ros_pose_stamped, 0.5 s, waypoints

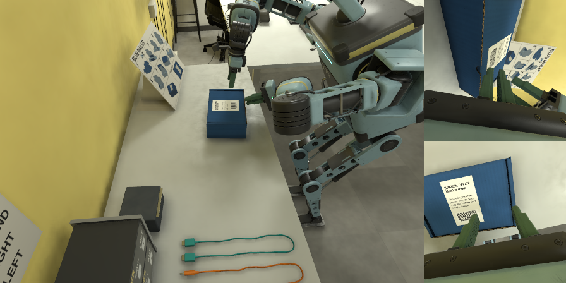R 509 -61 951, 14 1 -99, -1 -100 -1, 60. L 440 37 917, 85 -31 -43, 42 -10 90, 8. Base. Camera 588 888 1527, 1 -71 -70, -100 2 -3
right_pose: {position: {x: 0.5093, y: -0.0613, z: 0.9513}, orientation: {x: -0.998, y: 0.004, z: -0.070, w: 0.004}}
right_gripper: {position: 0.0596}
left_pose: {position: {x: 0.4404, y: 0.0367, z: 0.9165}, orientation: {x: 0.681, y: 0.503, z: 0.292, w: 0.445}}
left_gripper: {position: 0.0083}
base: {forward: 0.0000, left: 0.0000, turn_left: 0.000}

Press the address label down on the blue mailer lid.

right_pose: {position: {x: 0.5282, y: -0.1589, z: 1.0005}, orientation: {x: -0.998, y: 0.004, z: -0.069, w: 0.002}}
left_pose: {position: {x: 0.4456, y: 0.0635, z: 0.9375}, orientation: {x: 0.747, y: 0.536, z: 0.221, w: 0.326}}
left_gripper: {position: 0.0455}
base: {forward: 0.0000, left: 0.0001, turn_left: 0.000}
